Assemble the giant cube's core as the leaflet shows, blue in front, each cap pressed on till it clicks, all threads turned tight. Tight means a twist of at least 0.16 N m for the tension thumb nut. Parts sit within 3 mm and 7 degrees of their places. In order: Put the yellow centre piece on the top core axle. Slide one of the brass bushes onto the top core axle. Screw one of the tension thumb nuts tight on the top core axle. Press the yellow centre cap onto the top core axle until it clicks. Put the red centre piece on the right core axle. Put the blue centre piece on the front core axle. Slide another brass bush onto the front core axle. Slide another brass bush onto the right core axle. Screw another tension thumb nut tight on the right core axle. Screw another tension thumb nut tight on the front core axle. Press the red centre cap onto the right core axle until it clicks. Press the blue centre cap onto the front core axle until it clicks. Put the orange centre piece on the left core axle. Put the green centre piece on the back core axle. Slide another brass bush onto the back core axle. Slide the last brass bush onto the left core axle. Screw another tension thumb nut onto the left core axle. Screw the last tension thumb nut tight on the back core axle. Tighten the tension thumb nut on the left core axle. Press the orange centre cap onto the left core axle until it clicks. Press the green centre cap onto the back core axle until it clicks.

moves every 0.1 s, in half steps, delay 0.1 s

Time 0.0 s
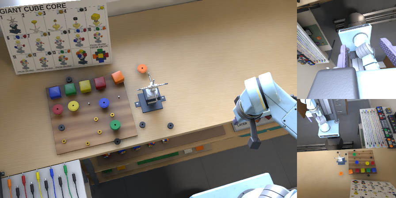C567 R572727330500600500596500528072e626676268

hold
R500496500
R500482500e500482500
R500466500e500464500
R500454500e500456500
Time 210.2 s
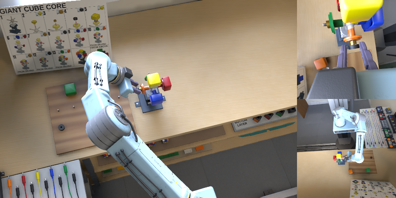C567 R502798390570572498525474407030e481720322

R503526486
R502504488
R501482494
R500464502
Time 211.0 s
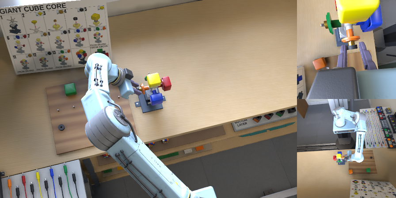C567 R502796389569572499525474407029e481718321

R498520508
R500538498
R504546491
R504542489
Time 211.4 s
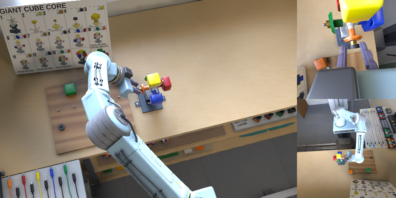C567 R502798390570572498524474407030e481720322

R503528486
R502504488
R501480494
R499462504
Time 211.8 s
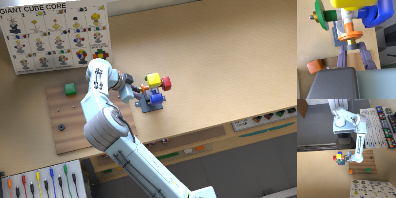C567 R502804388570572499525474407029e480722322

R498452508
R498458510
R498470510
R499482506
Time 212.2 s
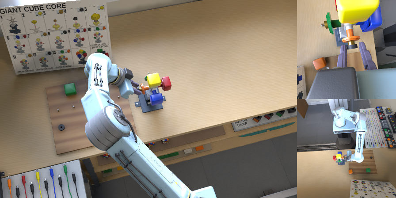C567 R502796390569572499525474407029e481718321

hold
R500500502
hold
R500502500
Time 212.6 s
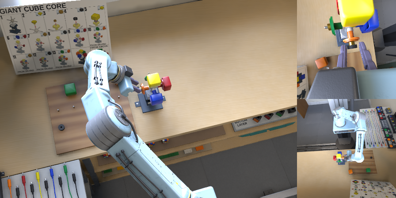C567 R502794390569572499525474407029e482717321

R500512502
R499524504
R500538498
R502544490
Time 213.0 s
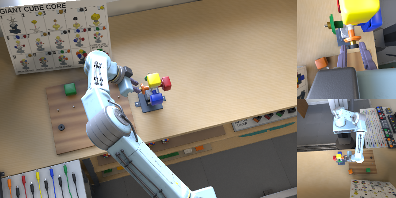C567 R501796391570572499525474407030e481719322

R502542488
R505528487
R504504489
R501480494
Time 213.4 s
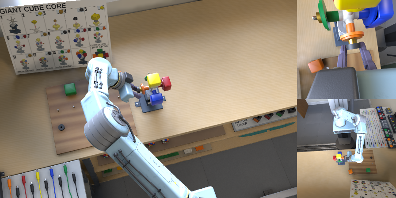C567 R502804388570572498524474407029e480722322

R498462502
R496454507
R496456509
R496470509
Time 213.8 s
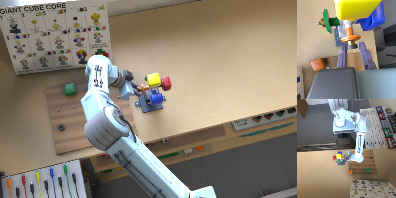C567 R502798389569572499525474407029e481719321

R496494509
R500520508
R502538498
R504544491
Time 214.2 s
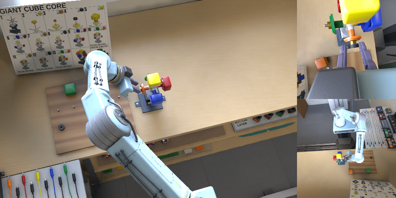C567 R501796391569572499525474407030e481719322

R502542488e497512504
R503526486
R504502489
R501480494
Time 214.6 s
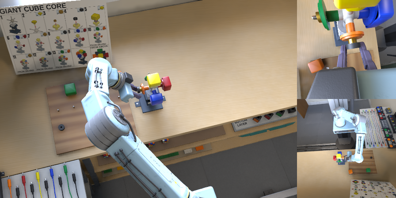C567 R502804388570572498525474407029e480722322

R499464504
R498454508
R498456510
R496470509
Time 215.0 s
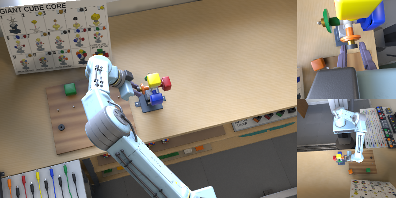C567 R502797389569572499525475407029e482717321

R496494509
R498520508
R500538498
R502546490
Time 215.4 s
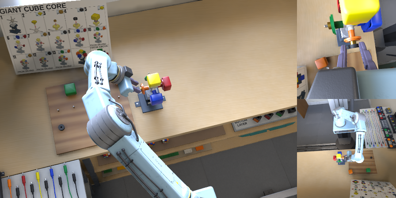C567 R502796391570572499525474407030e482719323

R503544486
R505528487
R504504491
R501482494
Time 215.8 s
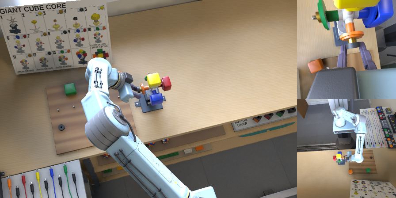C567 R502804388570572498524474407029e480722322

R499474504
R498476510500500500482
hold
R500492500502500500500
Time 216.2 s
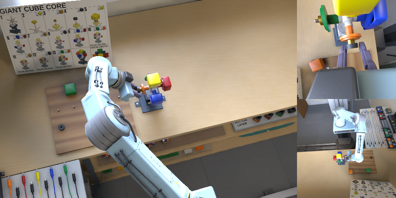C567 R502800388569572499525474407028e481720322

R500496500516500503500
R500494502531500506500
R500492502537500509500
R498492502537500509500
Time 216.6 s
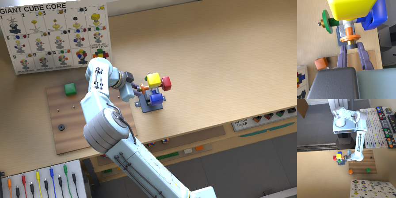C567 R502799389567574507526486404025e480717318

R500494500523500507500
R500496498510500502500
hold
hold
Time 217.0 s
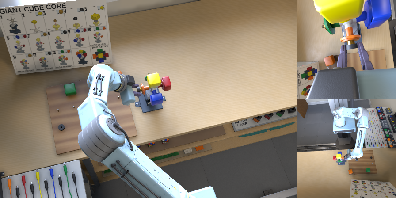C567 R502799389564575520526503403025e477713313

R500496500516500503500
R500494500533500509500
R500492500539500510500
R498494500537502509500
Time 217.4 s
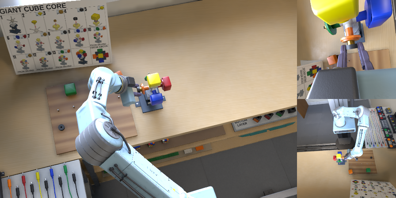C567 R502798389560573531526519405025e474712307

R498496500522502504500
R498498500508500502500
hold
hold
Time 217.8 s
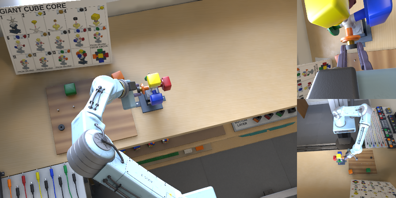C567 R502797389558570541524533409023e471713303

R498498500500500500510
R498498500500500500509
hold
hold
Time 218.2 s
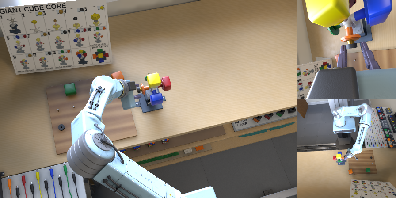C567 R502797389558570541524533409032e471713303

hold
R494498501
R486494499
R479490494
R473488491498498502500
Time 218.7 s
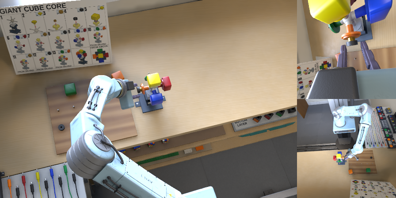C567 R500796389558570541524533409032e471713302

R464494487491496513500
R455504483485492525500
R439514478478488538500
R422526474472486547500
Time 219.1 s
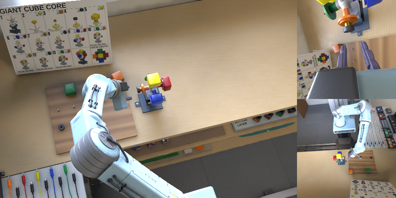C567 R491796386547580537524529407032e474707302

R408532471469484555500
R404536469468482557500
R403538466468482557500
R403538466468482557500
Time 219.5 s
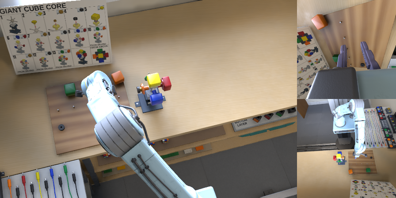C567 R471803379508598520526517405032e489697312

R403538466469484555500
R401540466468484557500
R401542466468482557500
R401542464466482558500
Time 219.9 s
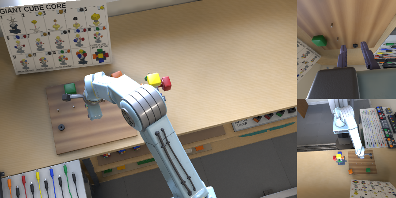C567 R450810372467594496533507406032e504702330

R401544464466482558500
R405542467468482557500
R420538470471484551500
R438534475474486546500
